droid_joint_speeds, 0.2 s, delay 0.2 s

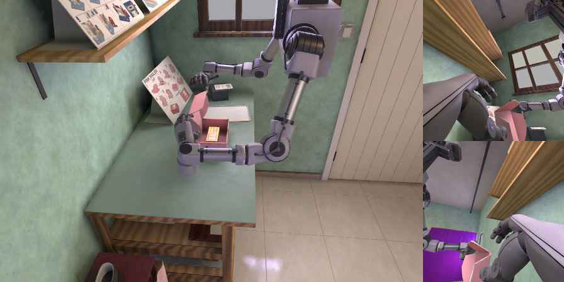R joints 14 25 78 130 -87 -58, 455 -176 1026, -18 94 -30, 43 35 83, 59, tips 15 10 124, 24 84 125, 5 84 125, -14 84 122, -36 84 109. L joints 11 29 80 133 -85 -60, 446 196 1026, -14 -94 -30, -45 33 -83, 59, tips 15 -9 124, 24 -84 125, 5 -84 125, -14 -84 122, -36 -84 110. Torso joints 532. Base. Camera 249 1183 1653, 10 -81 -58, -99 -10 -4

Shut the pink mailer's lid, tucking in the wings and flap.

[-0.18, -0.41, 0.42, -0.46, 0.40, 0.32, 0.38, 0.000, 0.000, 0.000, 0.000, 0.000, 0.000, 0.000, 0.000, 0.000, 0.000, 0.000, 0.000, 0.000, 0.000, 0.000, 0.08, -0.52, 0.16, -0.60, 0.16, 0.43, 0.38, 0.000, 0.000, 0.000, 0.000, 0.000, 0.000, 0.000, 0.000, 0.000, 0.000, 0.000, 0.000, 0.000, 0.000, 0.000, 0.000, 0.000, 0.000, 0.00]
